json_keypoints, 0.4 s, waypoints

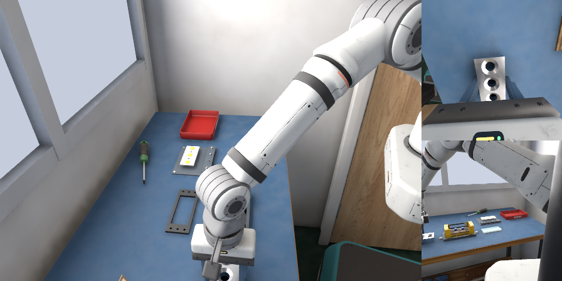R 460 527 825, 0 -1 -100, 96 28 0, 57. Camera 318 852 1371, 38 -76 -54, -90 -43 -3
{"arm": {"points": [460.5, 527.2, 945.2, 423.5, 515.7, 825.4, 496.9, 537.4, 825.0]}}

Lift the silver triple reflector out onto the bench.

{"arm": {"points": [460.7, 527.3, 943.9, 417.7, 514.0, 824.2, 502.6, 539.3, 823.7]}}
